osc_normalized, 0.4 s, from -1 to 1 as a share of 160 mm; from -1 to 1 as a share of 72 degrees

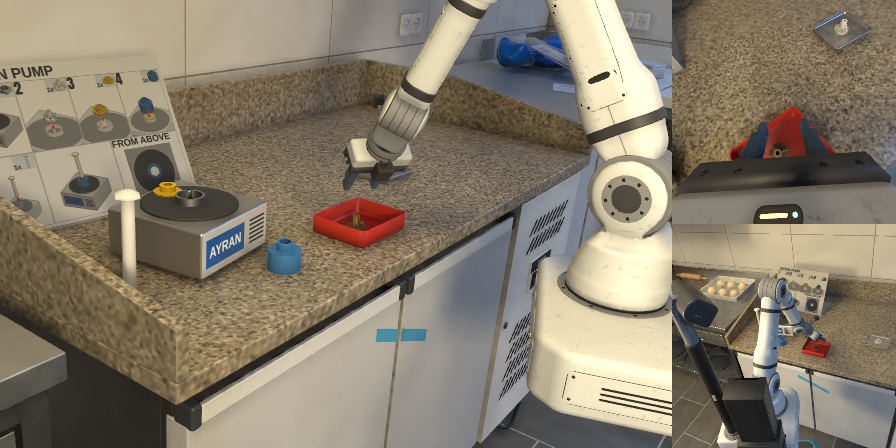R 512 -254 86, 39 -53 -75, -80 -60 0, 46. Camera 225 1089 535, 22 -90 -36, -96 -27 7

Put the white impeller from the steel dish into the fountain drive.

[0.065, -0.542, -0.011, -0.006, 0.000, -0.078, 0.17]
